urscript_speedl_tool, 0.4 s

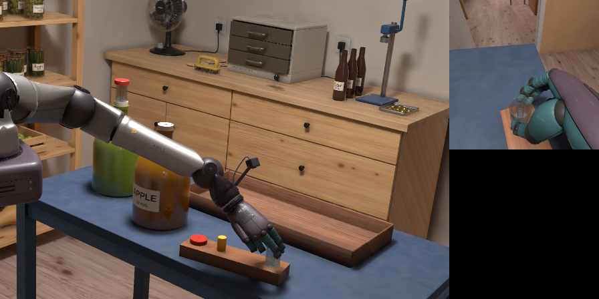R 175 709 1519, 52 82 26, 45 0 -89, 29, tips 15 23 124, 24 67 126, 6 68 125, -10 40 59, -21 39 53. Camera 1589, 2 30 95, 100 -8 0

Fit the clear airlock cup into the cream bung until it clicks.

speedl(in_tool([0.038, -0.001, -0.054, 0.00, 0.00, 0.00]), a=5)
rq_move(216)
set_thumb([0.000, 0.000, 0.000])
set_index([0.000, 0.000, 0.000])
set_middle([0.000, 0.000, 0.000])
set_ring([0.000, 0.002, -0.003])
set_little([0.000, 0.000, 0.000])
